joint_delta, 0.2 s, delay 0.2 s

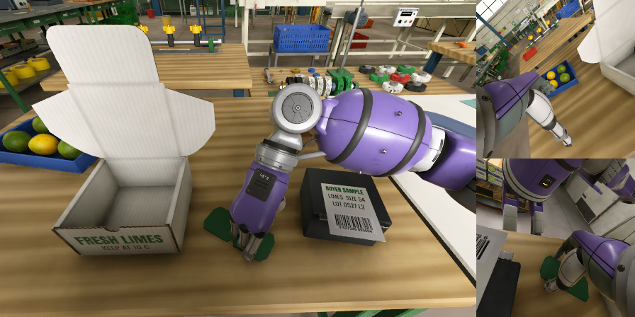R joints 104 46 -68 114 114 -88 -68, 379 -90 15, -1 1 -100, -71 70 1, 36, tips 15 10 124, 15 79 125, 6 44 75, -10 41 66. L joints 127 85 -62 103 94 -81 5, 489 402 193, 0 0 -100, -97 26 0, 96, tips 15 12 123, 21 -106 124, 4 -106 125, -13 -107 122. Torso joints 267. Base. Head -12 41. Camera 209 -18 357, 74 -16 -66, -21 -98 0

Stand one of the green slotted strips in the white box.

R498500500498501500497492t500504500i500493500m500500500r500500499 E501500
